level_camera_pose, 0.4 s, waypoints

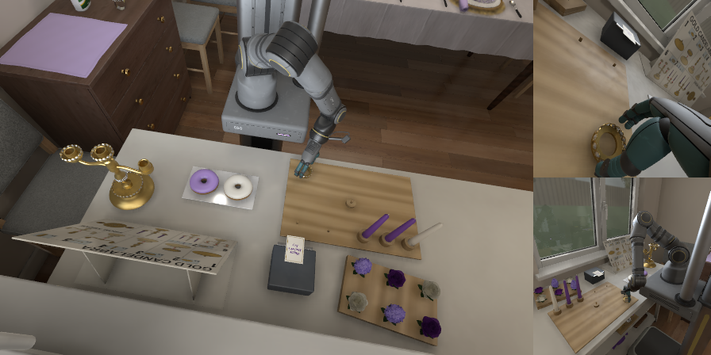R 180 784 515, 0 100 0, -63 0 -77, 60, tips 13 4 105, 18 76 106, 3 77 105. Base. Camera 1597, 4 86 52, 100 -5 0
R545696379500600500437500423060t500500500i500500500m500500500 B500500500

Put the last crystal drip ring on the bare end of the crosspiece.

R545699379500600499436500423062t500498500
